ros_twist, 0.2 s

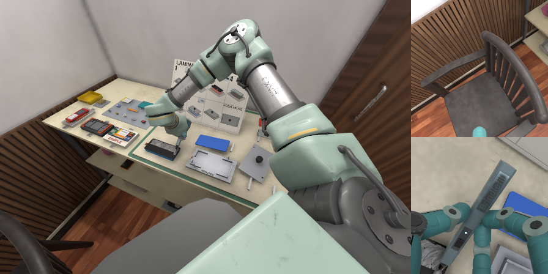R 557 -234 93, 36 -43 -83, -82 -58 -5, 9, tips 0 -19 146, 6 7 143, -6 7 143. L 353 489 335, 79 20 -58, 35 -92 16, 142, tips 0 82 147, 71 -41 147, -71 -41 147. Base. Head -33 47. Camera 93 -44 577, 57 -38 -73, -55 -83 0

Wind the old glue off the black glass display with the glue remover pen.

right_twist: {linear: {x: -0.018, y: -0.013, z: 0.003}, angular: {x: 0.00, y: 0.00, z: 0.00}}
right_gripper: {position: 0.000}
right_thumb: {thumb_x: 0.000, thumb_y: 0.000, thumb_z: 0.000}
right_index: {index_x: 0.000, index_y: 0.000, index_z: 0.000}
right_middle: {middle_x: 0.000, middle_y: 0.000, middle_z: 0.000}
left_twist: {linear: {x: 0.000, y: 0.000, z: 0.000}, angular: {x: 0.00, y: 0.00, z: 0.00}}
left_gripper: {position: 0.142}
left_thumb: {thumb_x: 0.000, thumb_y: 0.000, thumb_z: 0.000}
left_index: {index_x: 0.000, index_y: 0.000, index_z: 0.000}
left_middle: {middle_x: 0.000, middle_y: 0.000, middle_z: 0.000}
cmd_vel: {linear: {x: 0.000, y: 0.000}, angular: {z: 0.00}}
head: {pan: 0.00, tilt: 0.00}
